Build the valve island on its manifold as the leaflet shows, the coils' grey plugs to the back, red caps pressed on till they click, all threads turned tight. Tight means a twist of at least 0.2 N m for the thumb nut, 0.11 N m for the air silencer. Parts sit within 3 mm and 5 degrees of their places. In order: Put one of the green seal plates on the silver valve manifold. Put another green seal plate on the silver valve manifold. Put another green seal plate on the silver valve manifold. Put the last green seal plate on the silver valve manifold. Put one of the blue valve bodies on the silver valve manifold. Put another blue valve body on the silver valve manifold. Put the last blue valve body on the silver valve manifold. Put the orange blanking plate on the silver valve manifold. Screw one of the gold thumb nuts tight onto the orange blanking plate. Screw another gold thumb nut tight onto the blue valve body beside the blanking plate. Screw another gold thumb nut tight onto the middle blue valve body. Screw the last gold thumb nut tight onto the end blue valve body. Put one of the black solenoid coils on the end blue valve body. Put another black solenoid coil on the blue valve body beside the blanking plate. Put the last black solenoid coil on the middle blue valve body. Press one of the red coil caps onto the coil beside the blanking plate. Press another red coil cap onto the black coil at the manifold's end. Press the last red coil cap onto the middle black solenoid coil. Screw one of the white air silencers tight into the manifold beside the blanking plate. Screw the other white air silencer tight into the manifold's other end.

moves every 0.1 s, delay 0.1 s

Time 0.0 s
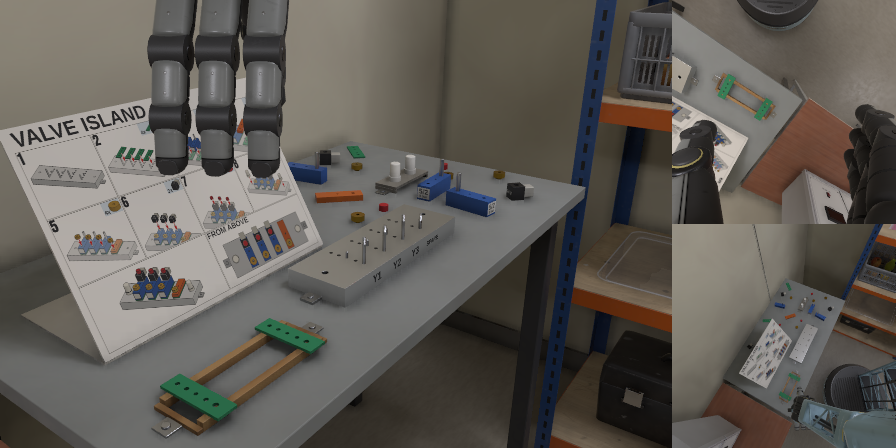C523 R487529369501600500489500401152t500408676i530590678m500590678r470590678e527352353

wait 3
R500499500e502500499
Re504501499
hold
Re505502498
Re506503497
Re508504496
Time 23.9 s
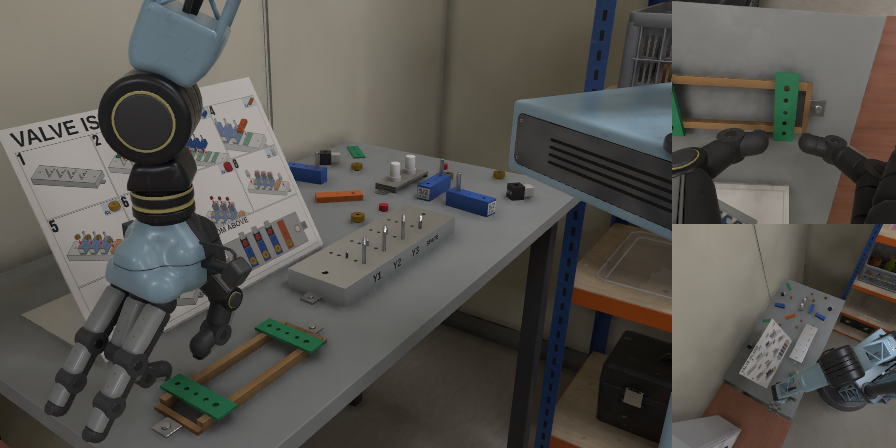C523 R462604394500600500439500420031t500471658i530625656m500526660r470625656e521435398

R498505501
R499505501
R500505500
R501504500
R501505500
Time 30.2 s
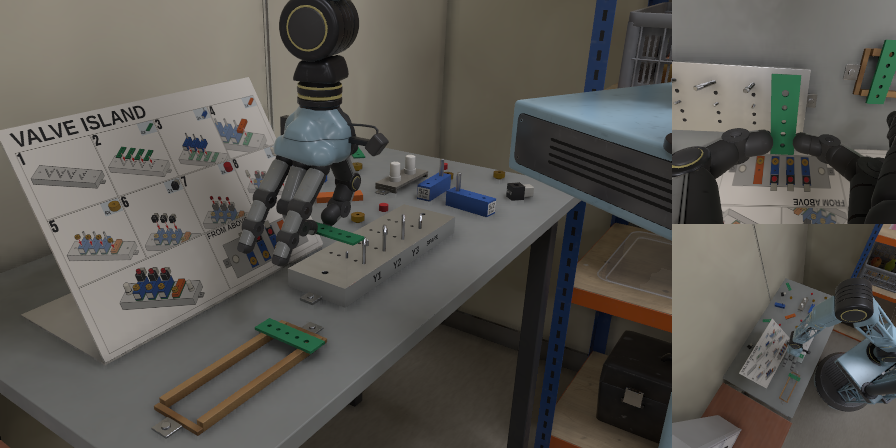C523 R501591464499600499440499420020t500476658i530617663m500520660r470617663e543415448

R512508521501500500500e500505516
R506508509
hold
hold
R500500500
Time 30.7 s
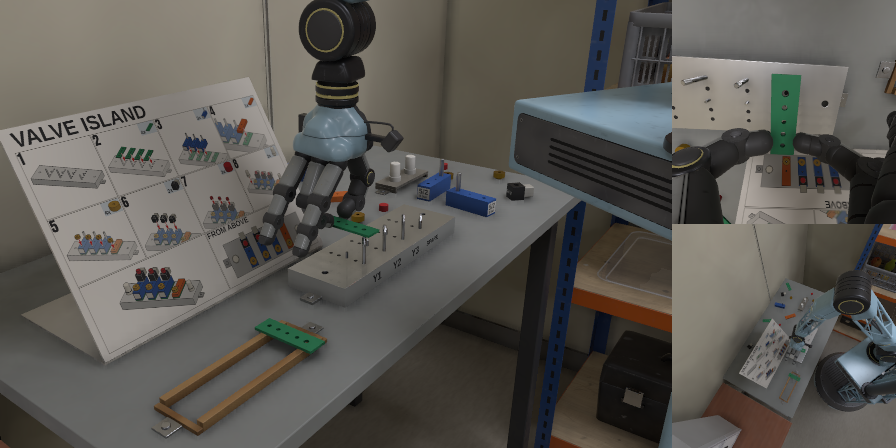C523 R504594469499600500440499420020t500476658i530617663m500520660r470617663e543416453

hold
R500501499500500499500
R500501498499501498500
R500502497
R501502498
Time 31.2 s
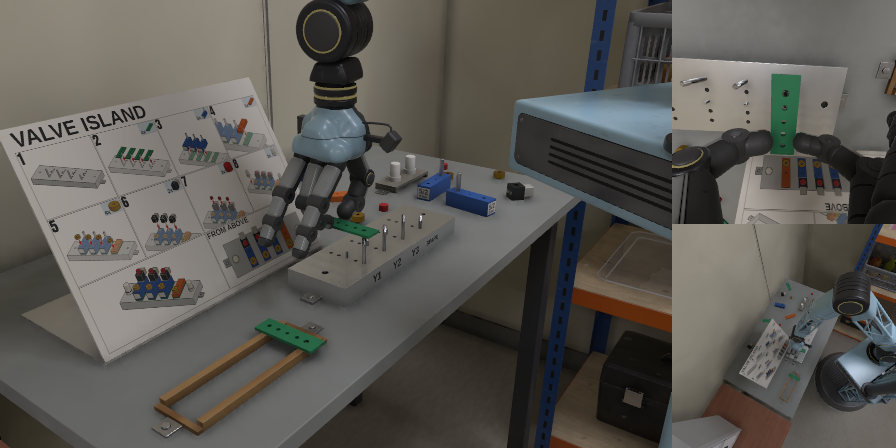C523 R504594469500600499439500421020t500476658i530617663m500520660r470617663e542417453

R501503499
R500503500
R500504500
R501505500
R501507500
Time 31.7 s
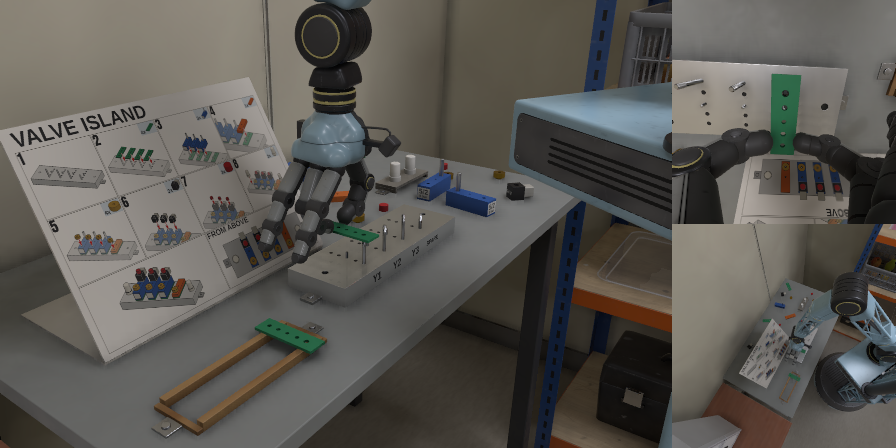C523 R504596469500600499439500421020t500476658i530617663m500520660r470617663e541418453

R500510500
R500512500
R500512500
R500510500
R500508500
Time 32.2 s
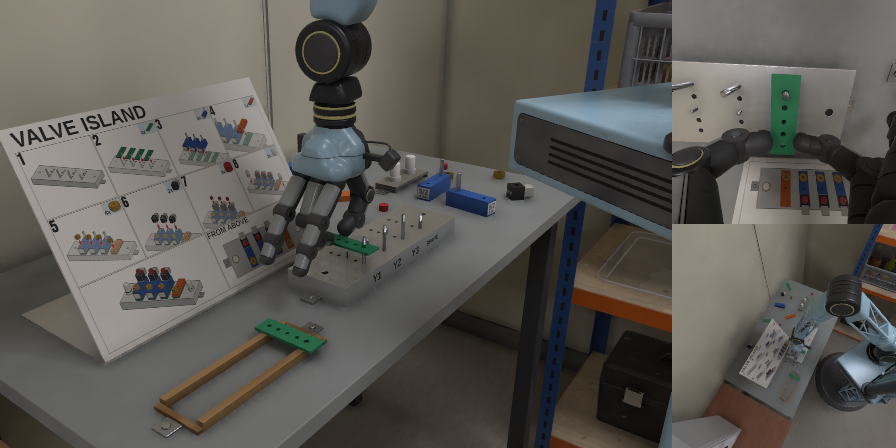C523 R504601469501600499439500421020t500476658i530617663m500520660r470617663e537422455

R500506500
R500505501
R500505500
R501506500
R500506500
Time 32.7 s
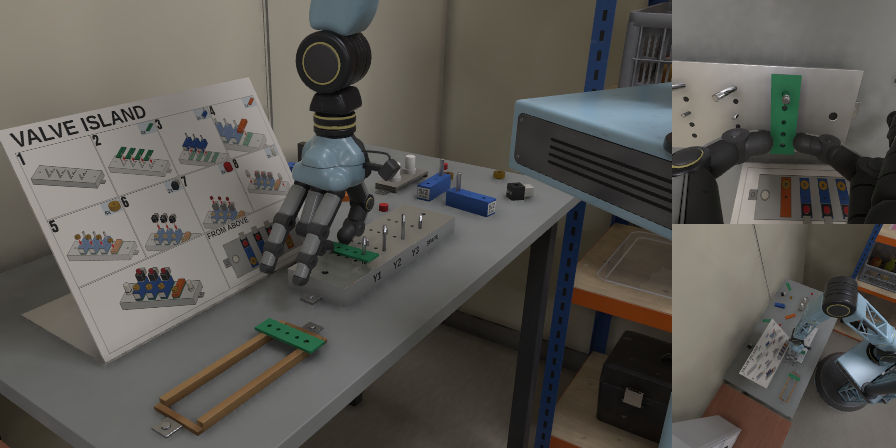C523 R504605469500600499439500421020t500476658i530617663m500520660r470617663e535424456

R500506500
R500504500
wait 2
Rt500501500i500499501m500498499r500499501
R500499500i500499500m500499500r500499500
R500498500t500499500i500500499m500501500r500500499
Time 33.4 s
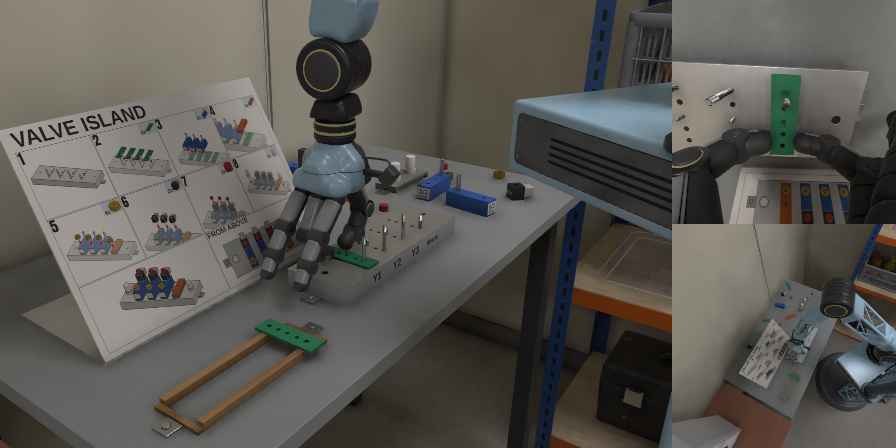C523 R504606468500600499439500421020t500476658i530616664m500520660r470616664e534426457

R500496500i500501499r500501499
R499490497t500498500m500502500
R496484490i500504498m500502500r500504498
R490483474t500496500i500506496m500505500r500506496
R483487458i500505496m500505500r500505496
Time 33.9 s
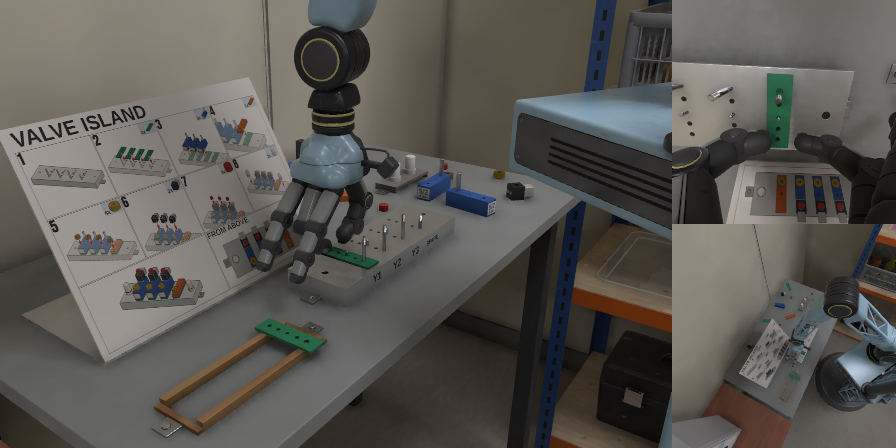C523 R502601464500600499439499421025t500474658i530620661m500522660r470620661e536421452

R478493447t500498500i500504497r500504497
R477496444i500502498r500502498
R477497444i500503497r500503497
R477498445
R478503447e490507457
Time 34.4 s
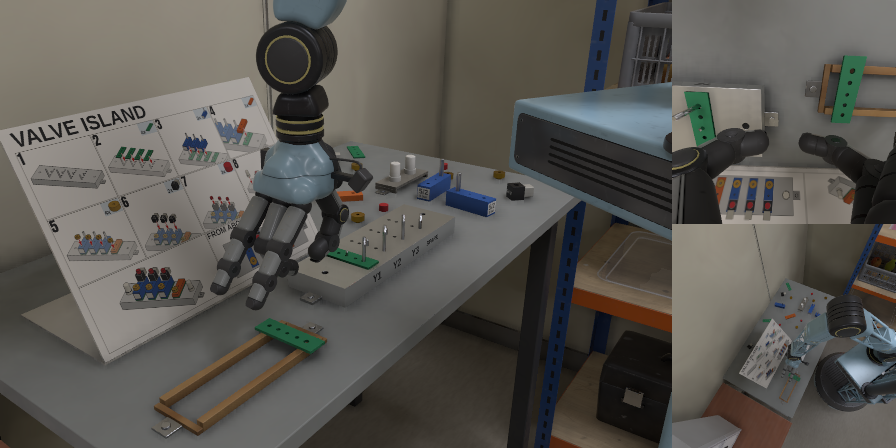C523 R491598437501600500439500421031t500472658i530624657m500526660r470624657e532421431

R481509452e487511460
R486515466e486514473
R492517481e487513488
R498512494500500501500e491509498
Re497503502
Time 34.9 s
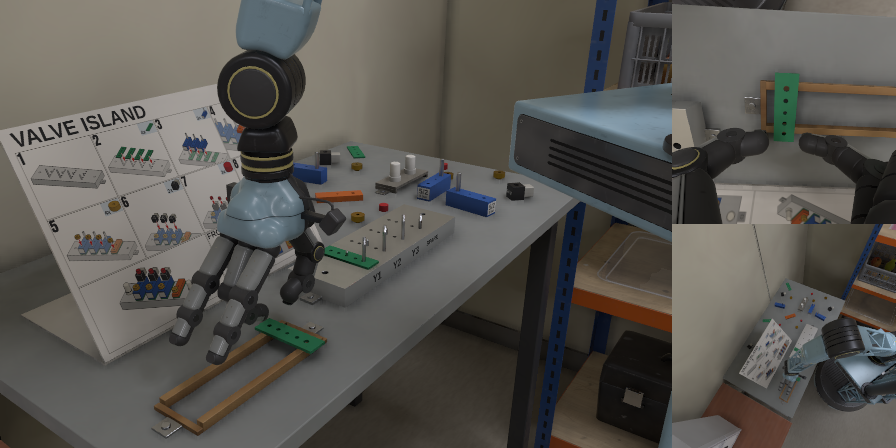C523 R485605423501600500439500421031t500472658i530625657m500526660r470625657e526427418

hold
hold
hold
R500507500
R501514501
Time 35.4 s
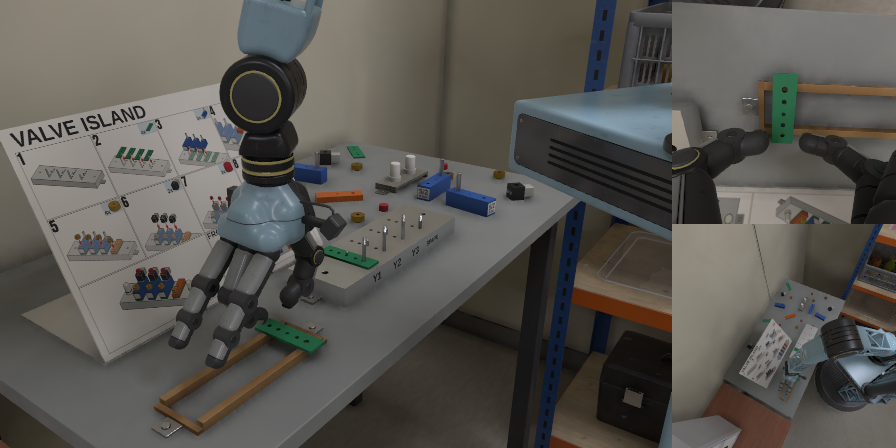C523 R485605423500600500439500421031t500472658i530625657m500526660r470625657e525427419

R501517501
R500513500
hold
R500502500
hold
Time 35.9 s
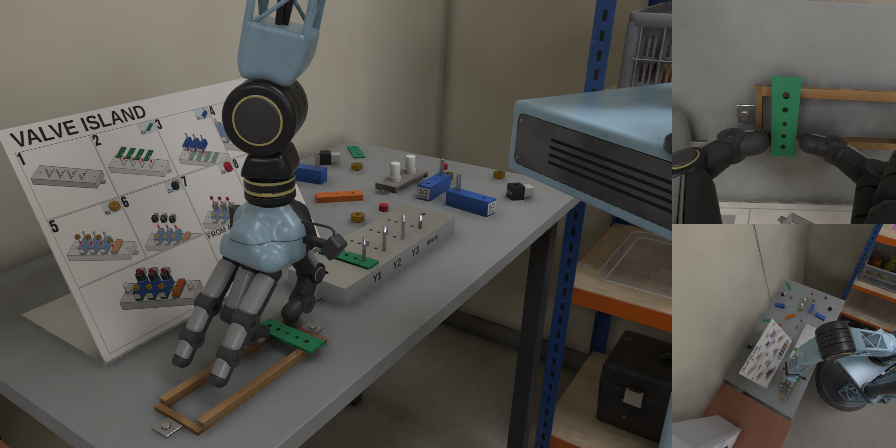C523 R485611423500600500439500421031t500472658i530625657m500526660r470625657e522431419

hold
R499500500m500499500
Rt500502500i500497502m500497499r500497502
Ri500501500m500498500r500501500
Rt500505500i500501499m500495500r500501499
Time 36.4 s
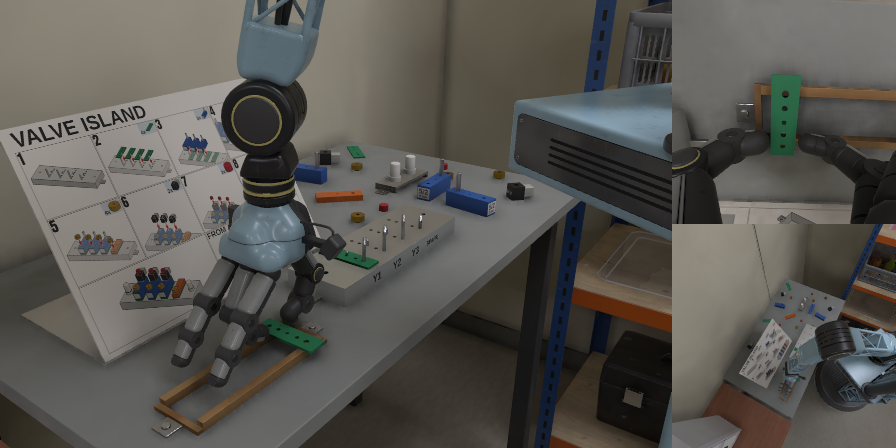C523 R485611423500600500439500421028t500473658i530623658m500524660r470623658e522432419

Rm500495500
Rt500504500m500495500
Rt500503500m500495500
Rt500499500m500499500
Rt500499499i500497503m500498499r500497503
Ri500495504r500495504
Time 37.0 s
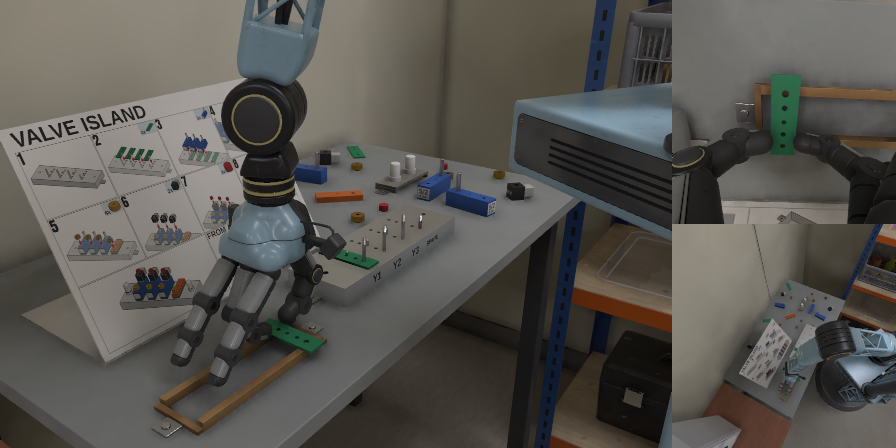C523 R485611423500600500439500421020t500476658i530624657m500519660r470624657e522431419

Rt500502499i500494505m500497499r500494505
Ri500494505r500494505
hold
hold
R501491502i500498501r500498501
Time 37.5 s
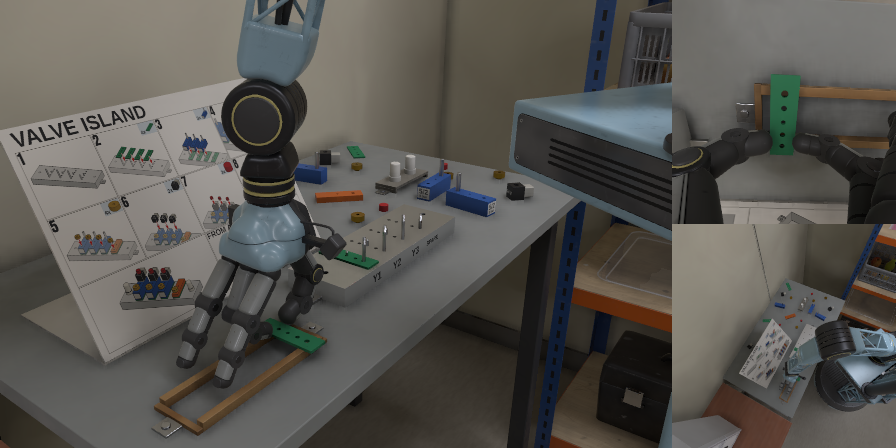C523 R485611423500600500439500421020t500476658i530617663m500519660r470617663e522431419

R503482506
R508475517
R515474529
R520477540
R522480546
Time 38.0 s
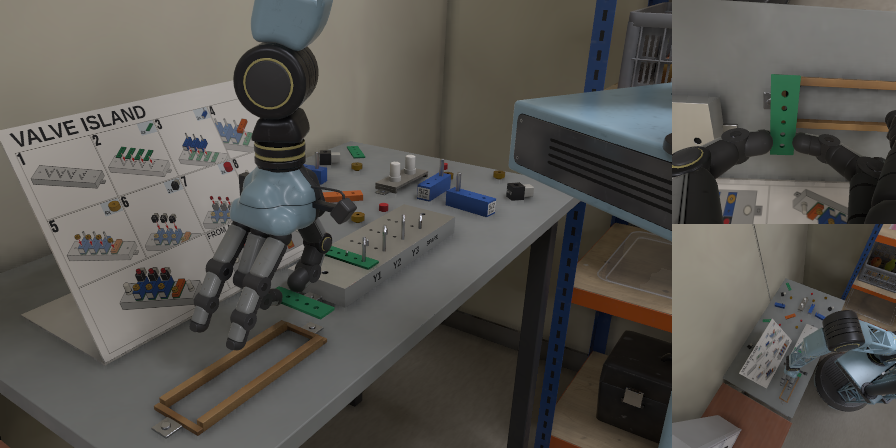C523 R490600433500600500439500421020t500476658i530615664m500519660r470615664e531422427

R523484548500500499500
R523485549
R523486548
R524486548
R524488548e521490528
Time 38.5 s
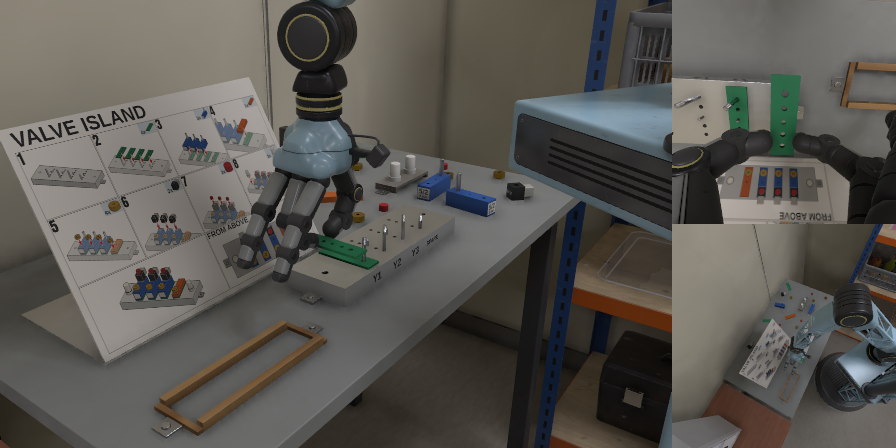C523 R501592457500600499439499421020t500476658i530615664m500519660r470615664e542415444

R524489549500500499500e520492527
R523495547
R520501542
R514509529
R507514515
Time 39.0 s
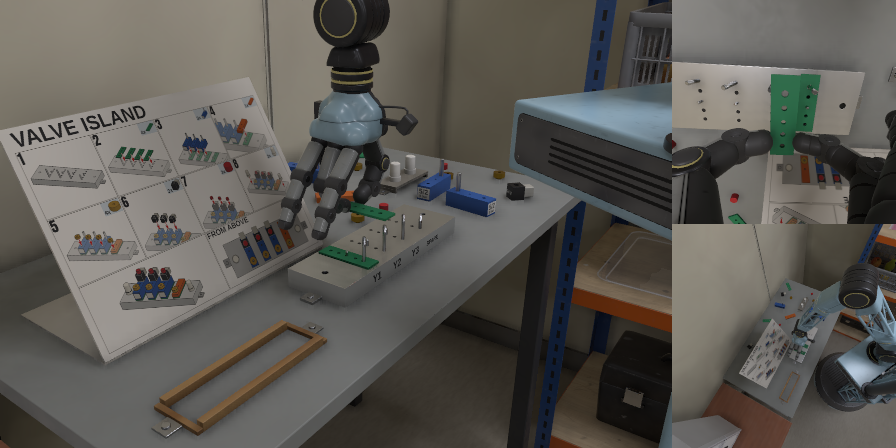C523 R511591478501600499439499420020t500476658i530615664m500519660r470615664e549414458

R503511505
hold
hold
hold
hold
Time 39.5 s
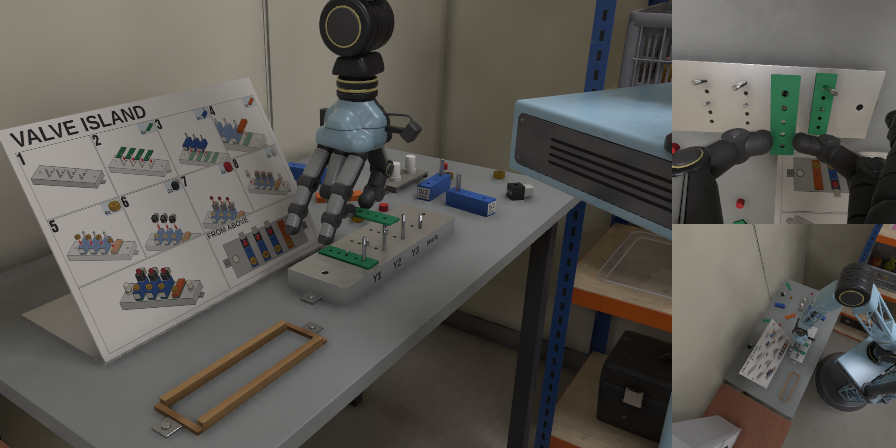C523 R512594479501600499439500421020t500476658i530615664m500519660r470615664e547416460

R500502500499500501500
R501503500
R501504500
R501504499
R500505499
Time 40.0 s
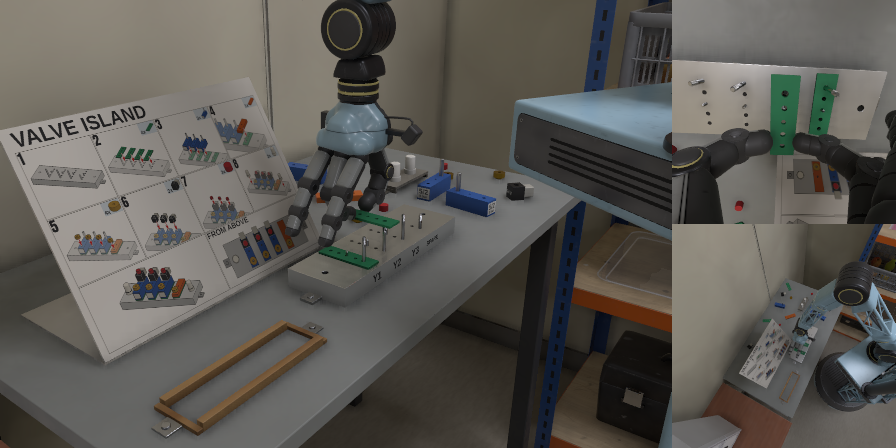C523 R512595479500600498439499420020t500476658i530615664m500519660r470615664e547417462

R500506501
R500508501
R500510500
R501512500
R500511500
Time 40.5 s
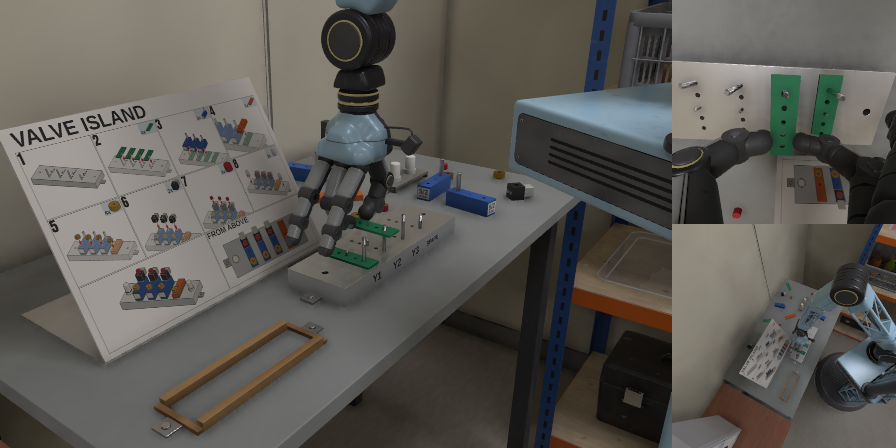C523 R512600479500600498439499421020t500476658i530615664m500519660r470615664e544420464

R500509500
R500507500
R501506500
R500506500
R500506500
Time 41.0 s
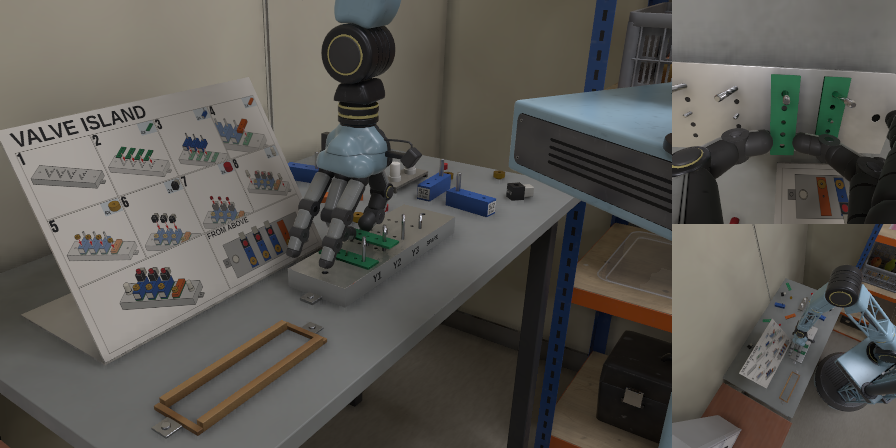C523 R512604479500600498439499421020t500476658i530615664m500519660r470615664e541423466

R500506500
R500505500
R500504500
R500503500
hold
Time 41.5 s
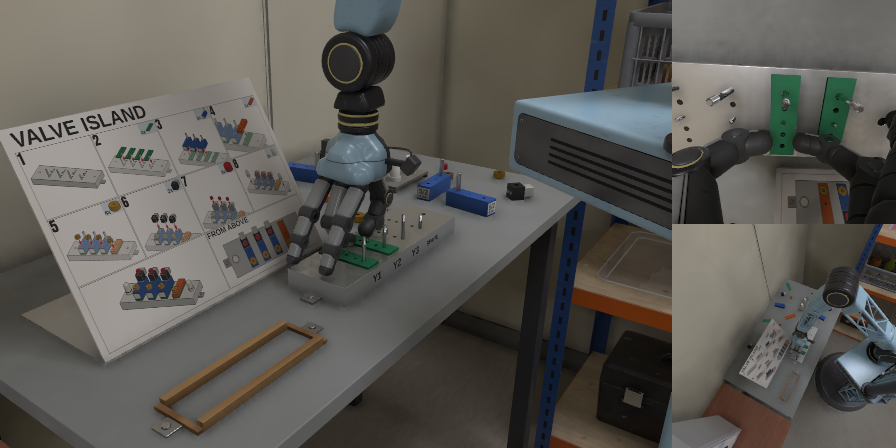C523 R512606479500600498439499421020t500476658i530615664m500519660r470615664e540425467

hold
Rt500501500r500500501
R500499500m500499500r500500501
R500498500t500499500m500501500r500499500
R500496500r500501499
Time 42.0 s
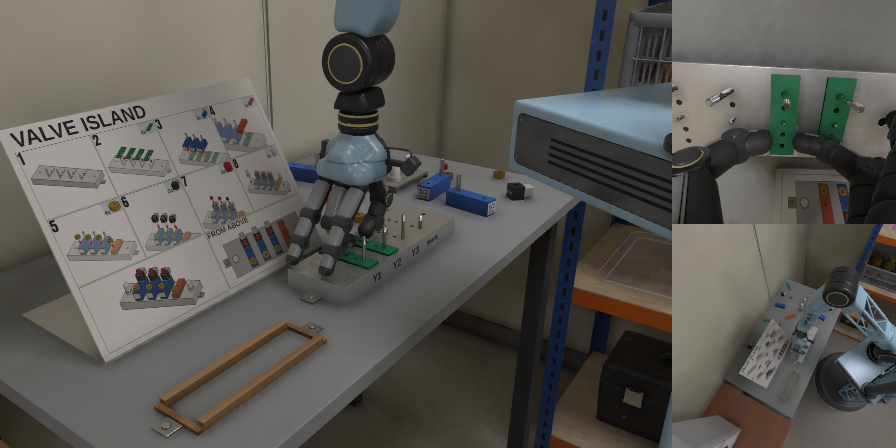C523 R512606479500600498439498421020t500476658i530616664m500519661r470616665e540425467

R501488501t500498500m500502500r500501499
R503479503t500499500i500504497m500502500r500504497
R509470514t500496500i500506495m500505500r500505496
R517468527i500507495m500505500r500506495
R525477541500498500500t500498500i500505496r500505496e534484518
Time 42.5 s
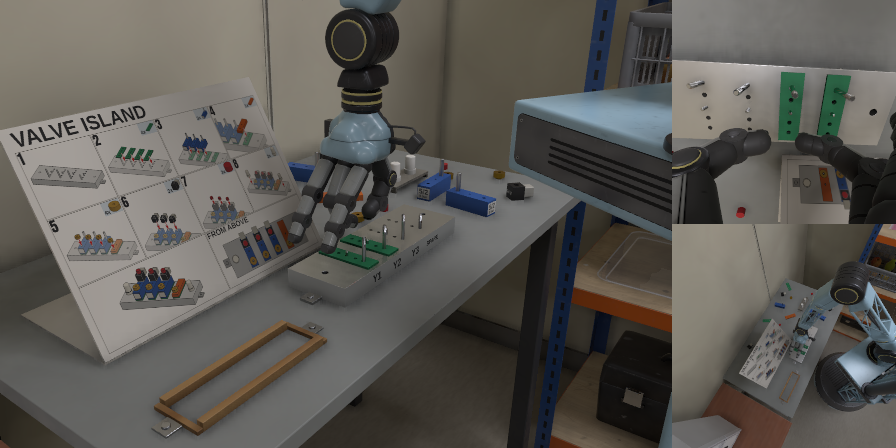C523 R515595484500600499439499420028t500473658i530621660m500524661r470621660e550417466

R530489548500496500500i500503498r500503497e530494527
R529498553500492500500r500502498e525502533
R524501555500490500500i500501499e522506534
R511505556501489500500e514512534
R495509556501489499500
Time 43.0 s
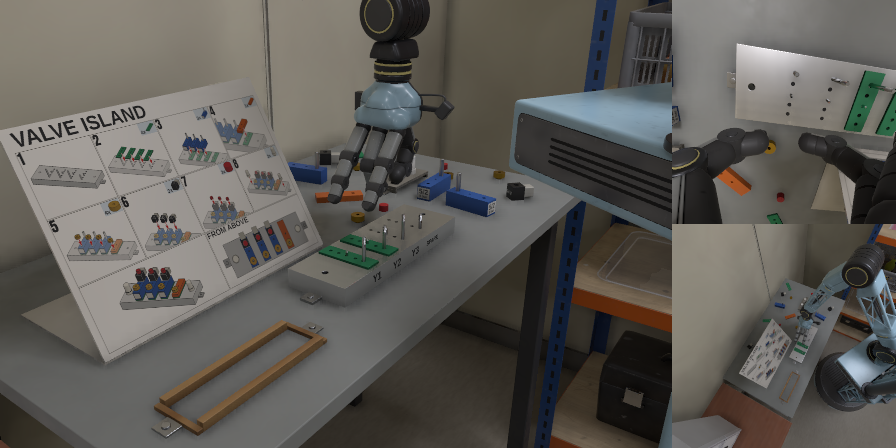C523 R527593510499600498451498413030t500472658i530624657m500526661r470624657e563417482

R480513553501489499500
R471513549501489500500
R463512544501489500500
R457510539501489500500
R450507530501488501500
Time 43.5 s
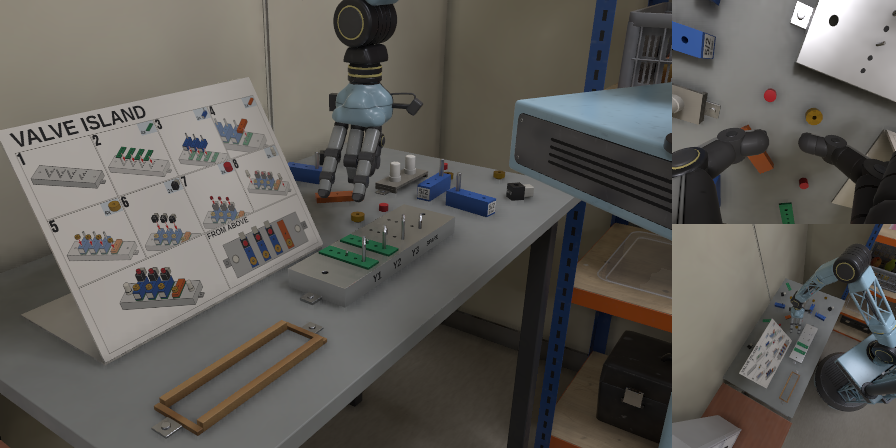C523 R512599534501600498469499405030t500472658i530624657m500526661r470624657e559431497

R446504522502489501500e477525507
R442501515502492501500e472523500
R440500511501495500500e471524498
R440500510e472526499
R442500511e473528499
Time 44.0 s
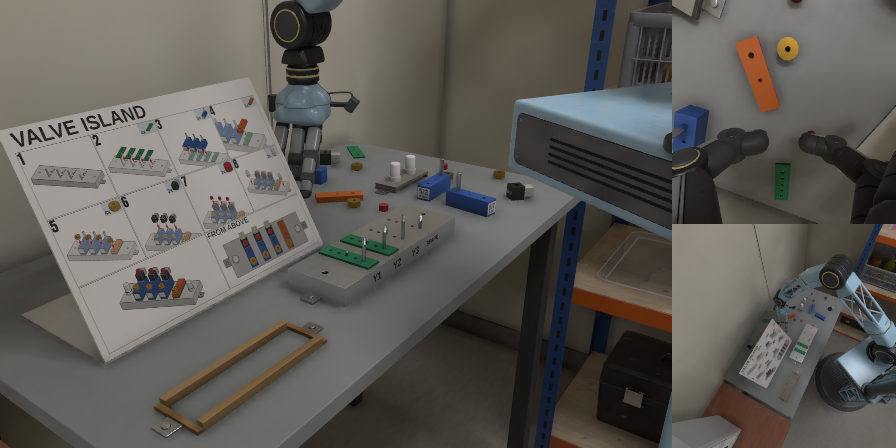C523 R484600542501600499481499402030t500472658i530624657m500526661r470624657e546444499

R441500510501500501500e473530498
R441501510e473533498
R444505510e472537499
R450511509
R467518506
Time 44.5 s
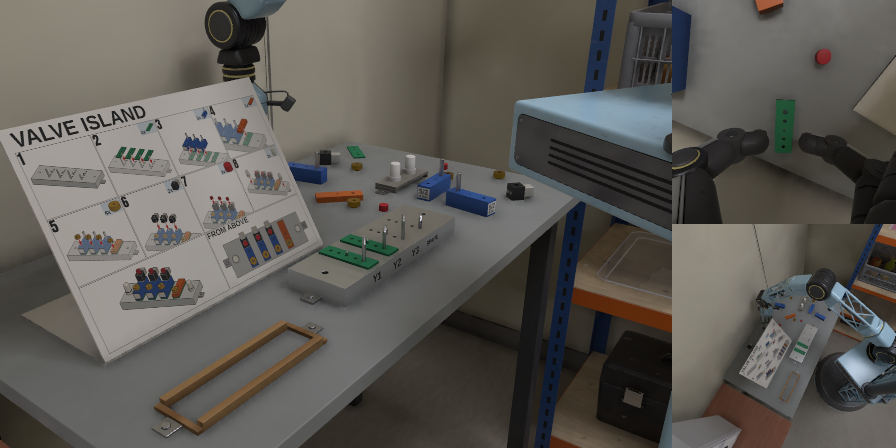C523 R456602548501600499481500402030t500472658i530624657m500526661r470624657e532462499

R484520503
R496513502
R500505501
R500500500
hold
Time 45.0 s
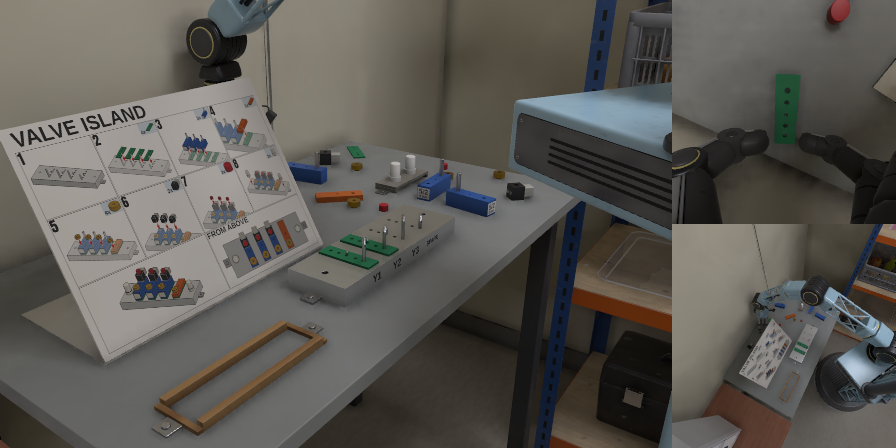C523 R451608548500600500481500402030t500472658i530624657m500526661r470624657e529468499

hold
R500505499
R499510498
R499513498
R499511499
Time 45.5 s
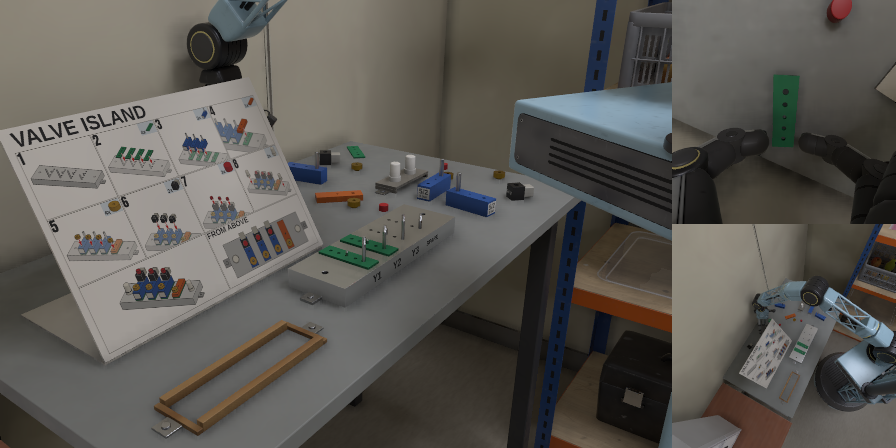C523 R451611548500600500481500402030t500472658i530624657m500526661r470624657e528470499

R500509499
R500508500
R500505500500499500500
R500501500
hold
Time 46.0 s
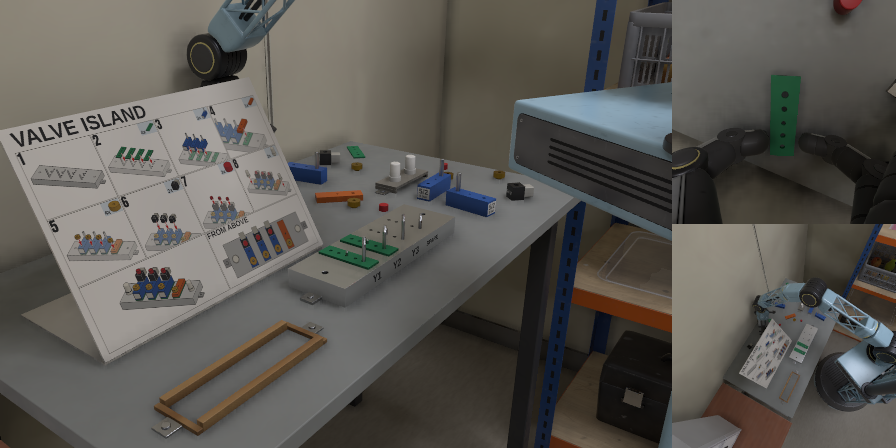C523 R451614548500600500482500402030t500472658i530624657m500526661r470624657e528473500

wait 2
Rm500499500
Rt500502499i500498502m500497499r500498502
Rt500502500i500501500m500498500r500501500
Rt500501499i500500501m500498499
Rt500501499i500497503m500498499r500497503
Rt500502500i500500499m500499500r500500499
Rt500501500i500499501m500498500r500498501
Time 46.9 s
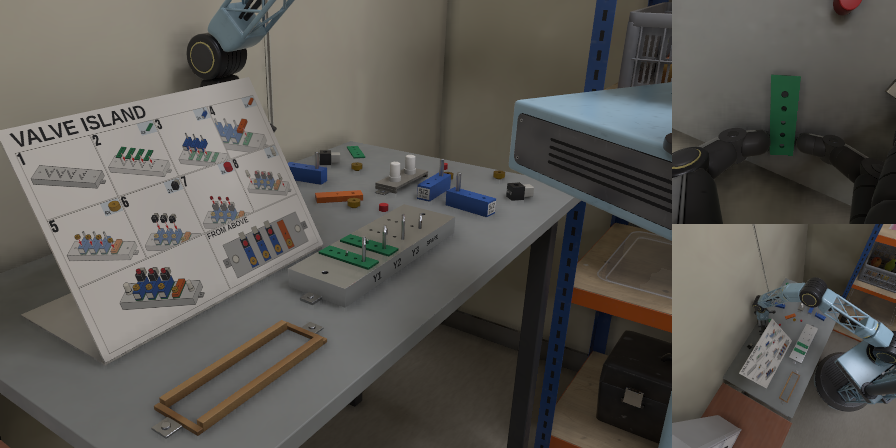C523 R451614548500600500482500402026t500474657i530623658m500523660r470624658e528473500

Ri500501499m500499501r500501499
Rt500503500i500503497m500496500
Rt500504500m500495500
Rt500505500m500495500r500504496
Rt500499500m500499500
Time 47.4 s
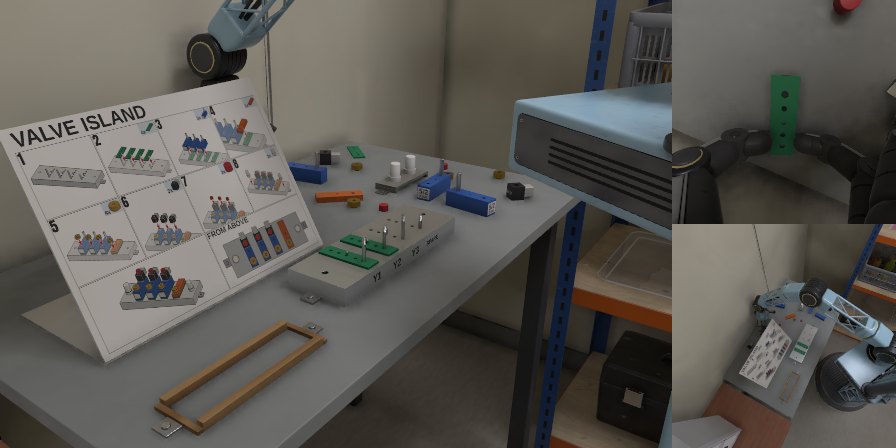C523 R451614548500600500482500402020t500476658i530621660m500520661r470622660e528472500

Rt500500499i500502498m500498498r500501499
Ri500500499r500500499
Rt500502499i500499500m500497498r500500499
Rm500497499r500500499
hold
Ri500503498r500503498
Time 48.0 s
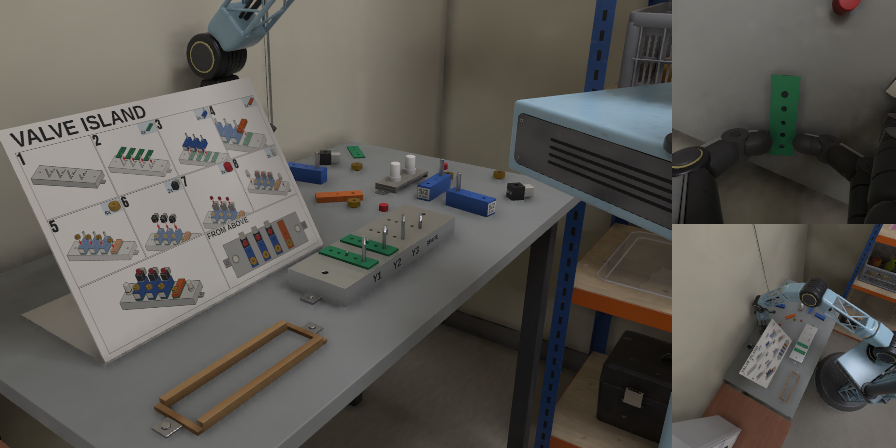C523 R451614547500600500482500402020t500476658i530617664m500519660r470616664e528473500

hold
hold
R504491500501501500500
R510482498501502500500
R525477497501504500500
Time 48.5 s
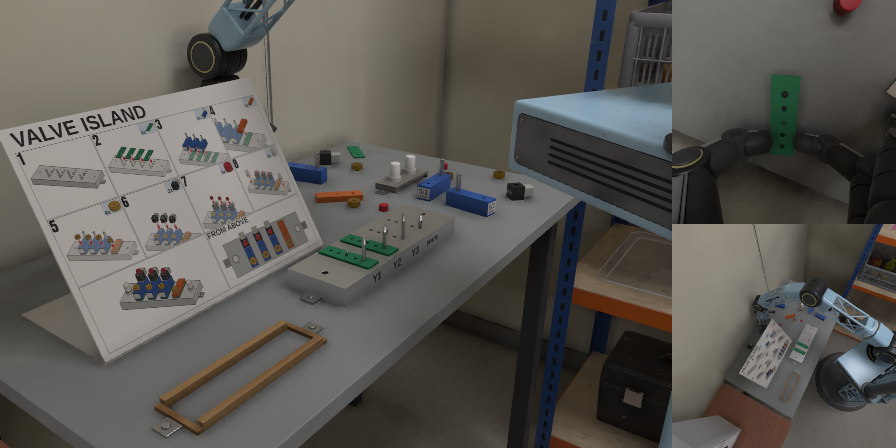C523 R451612548500600500481500402020t500476658i530618663m500519660r470618663e529469499

R542481494500506500500
R553484493500508500500
R557484492500509499500e525457494
R557485491499510499500e524461493
R557485492499509499500
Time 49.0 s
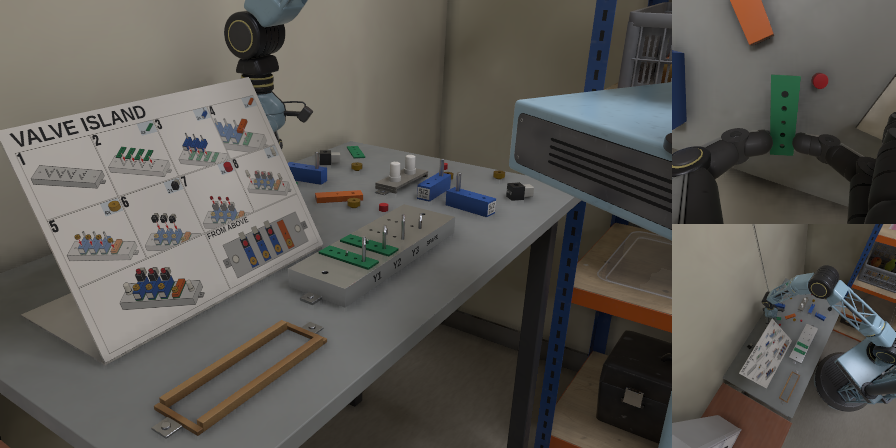C523 R474603544500600501469501405020t500476658i530618663m500519660r470618663e541448497

R558485492499509499500
R557485492500509499500
R557486492500509499500
R557486492500509499500
R557485490499509499500
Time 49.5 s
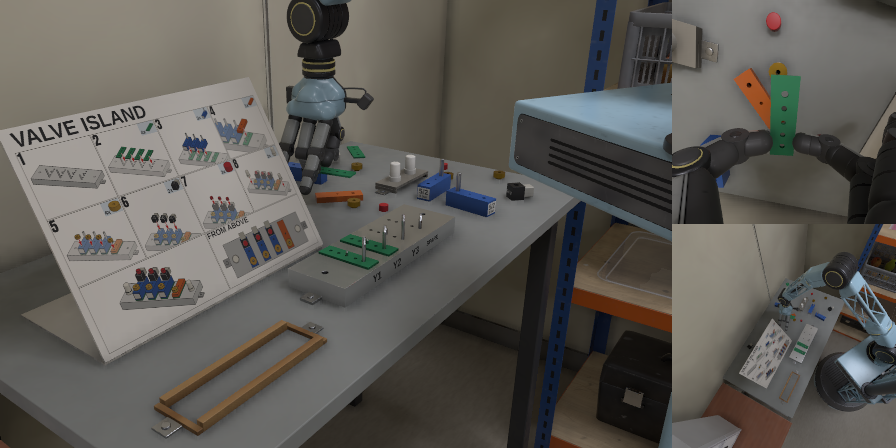C523 R502596540500600502455501411020t500476658i530618663m500519660r470618663e555431494

R554486485499509499500
R543488472500509499500
R529491458500509499500e504476472
R512495446500506499500
R500498442500504498500
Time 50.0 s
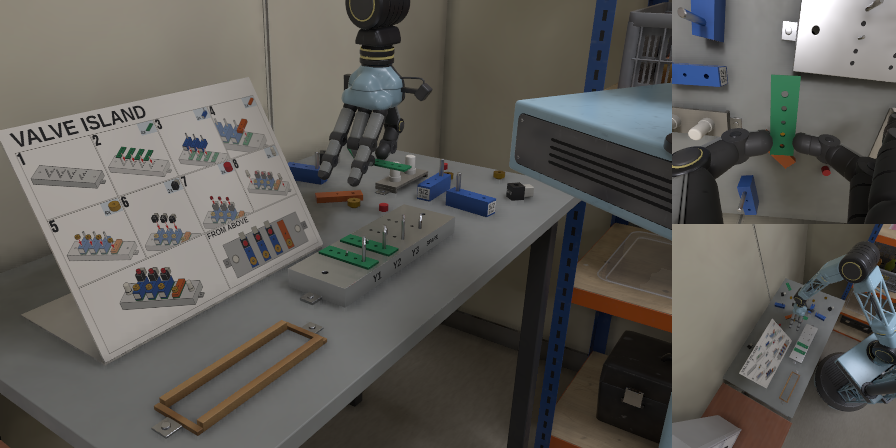C523 R524590527501600502441502419020t500476658i530618663m500519660r470618663e562418484

R494501441
R492500441
R493501443499500500500
R495503448
R496509463
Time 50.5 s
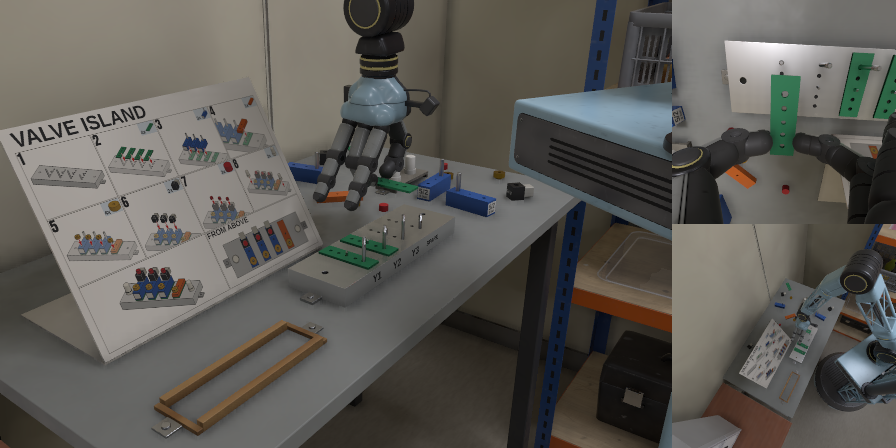C523 R521590498502600502439502421020t500476658i530618663m500519660r470618663e555414468

R497514478
R499511492
hold
hold
hold
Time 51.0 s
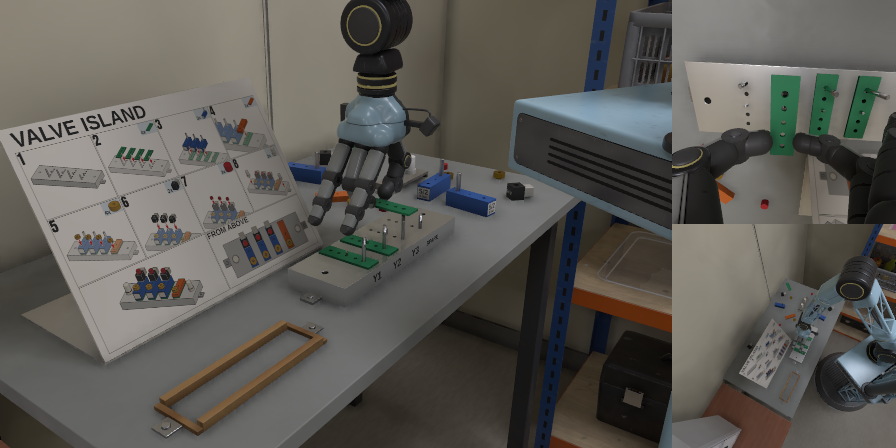C523 R521594490502600501439502421020t500476658i530618663m500519660r470618663e551415466

hold
R500501500
R500503500499500500500
R500504500
R500504500
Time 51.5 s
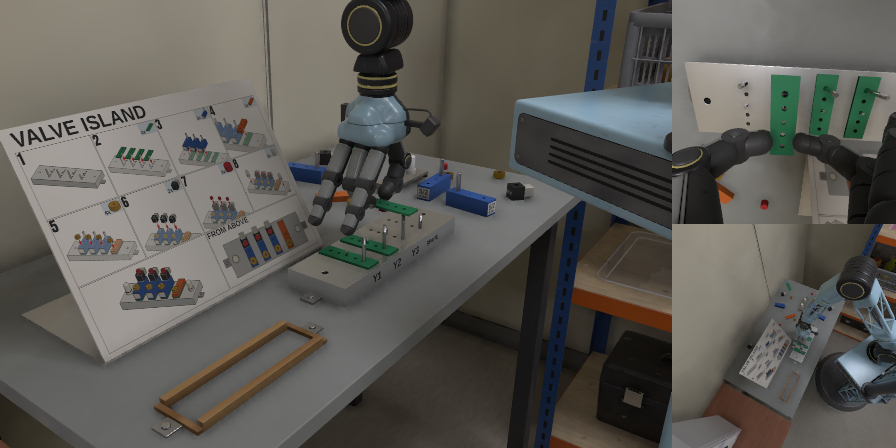C523 R520595490502600501439502421020t500476658i530618663m500519660r470618663e551416468

R500505500
R500506500
R501509500
R501510500
R500512500
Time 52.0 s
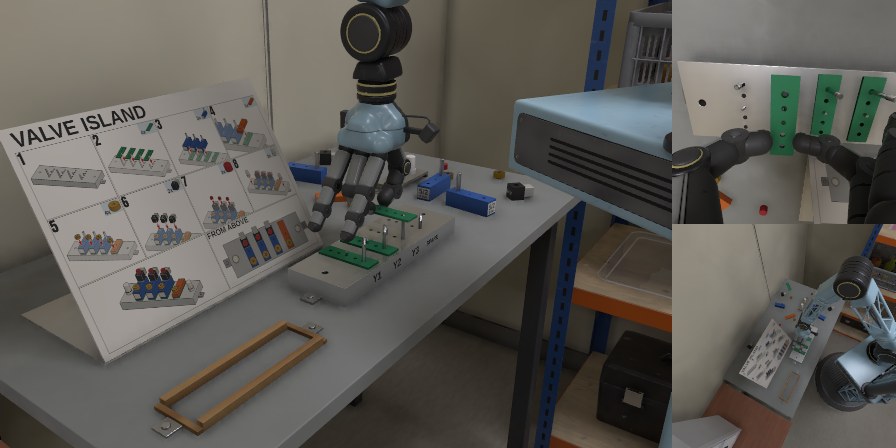C523 R521598490502600500439501421020t500476658i530618663m500519660r470618663e549419470

R500511500
R500509500
R501507500
R500506500
R500506500
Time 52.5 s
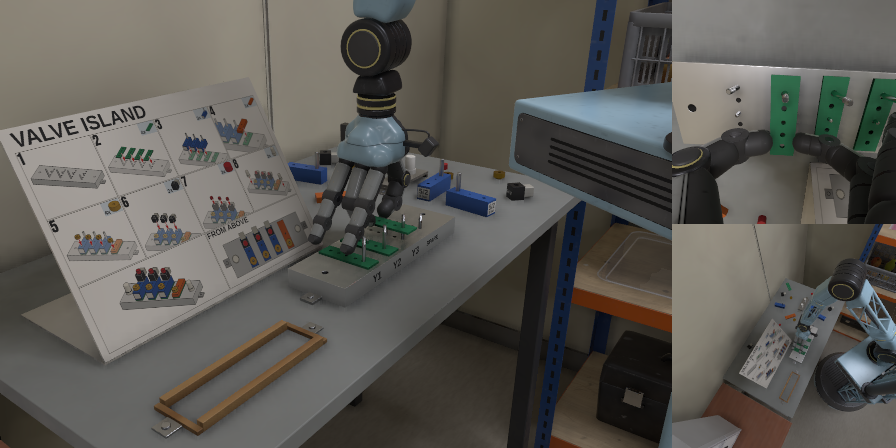C523 R521603490502600500439501421020t500476658i530618663m500519660r470618663e546422472

R500506500
R500506500
R500505500
R500505500
hold
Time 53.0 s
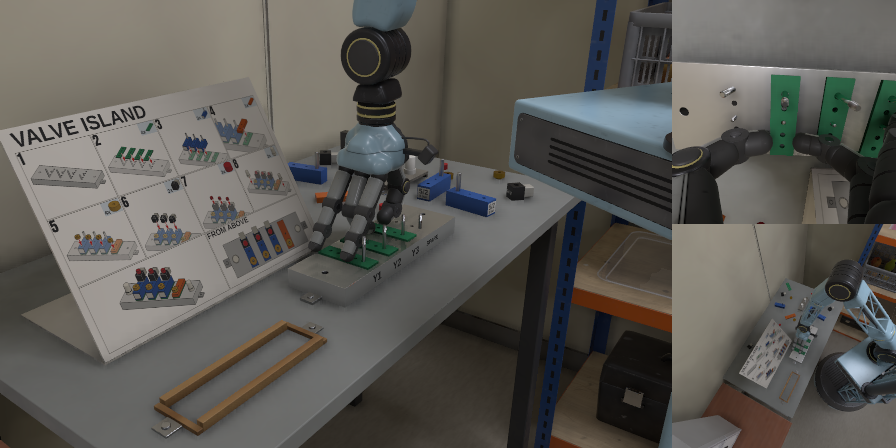C523 R520605490502600500439501421020t500476658i530619662m500519660r470618663e545424474

R500503500501500500500
hold
hold
R501501500i500502498m500498500r500502499
Rt500501500i500500501m500499500r500501500
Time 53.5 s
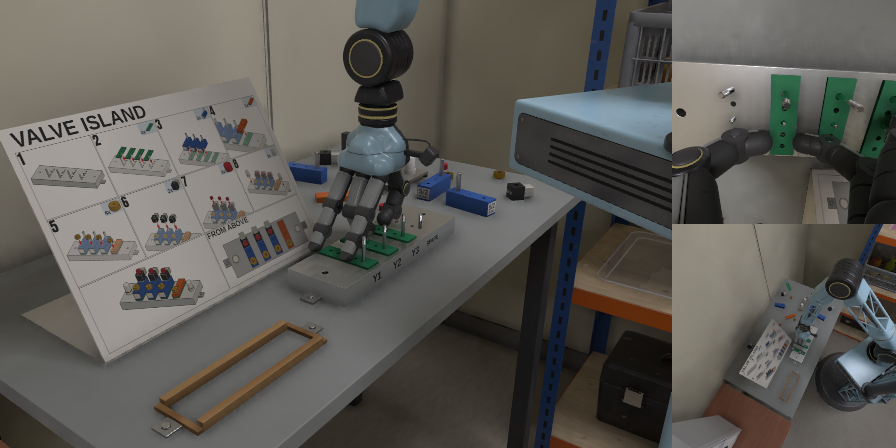C523 R520606490501600499439499420020t500476658i530620661m500519660r470619662e546424475

R500500499t500499500m500501500
R500497499
R500490501t500498500r500499501
R500481505501499499500t500499500
R500474518501497500500t500498500i500502498m500503500r500502498e518484495
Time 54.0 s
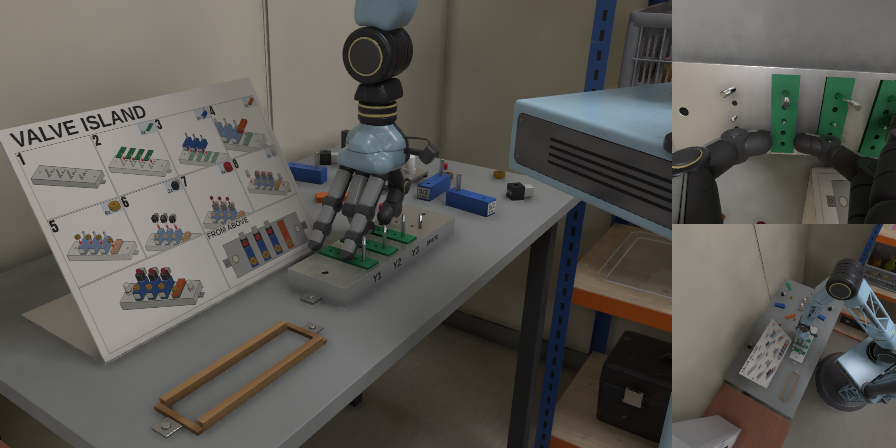C523 R520603490501600500439501420022t500475658i530620662m500520660r470619662e547422472

R500474534500495500500t500495500i500503497m500506500r500504497e523486506
R499481548500492500500t500492500i500504496m500509500r500505496e523495519
R499489555500491500500t500489501i500504497m500511500
R499496558500490500500t500489505m500512503r500503497
R499499558500490500500t500488511m500512509
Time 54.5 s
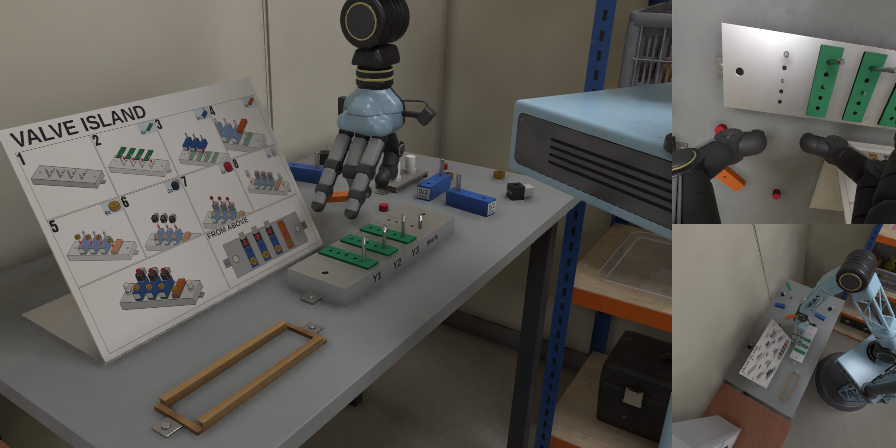C523 R520594510501600500449501414041t500466658i530624658m500531661r470622659e558420482

R499502558500491500500t500490514m500509512r500503497
R498502557500491500500t500490513m500507512r500504496
R499502558500491500500t500492508m500509509e510518531
R498503558500490500500
R499503558501490501500t500499501m500504502
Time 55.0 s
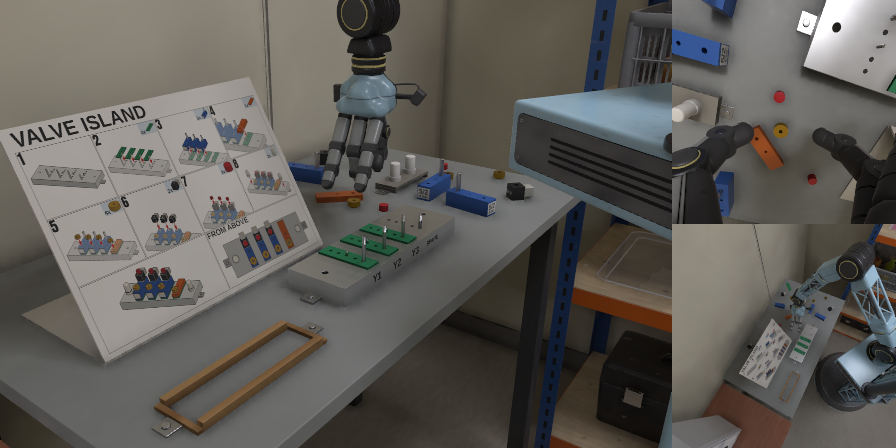C523 R519595539502600499465500406073t500450676i530624657m500547677r470622660e564428499

R499503557501490501500
R499502557501491501500
R498503557501491500500t500500499
R498503557501491500500
R499503557500490501500t500499500
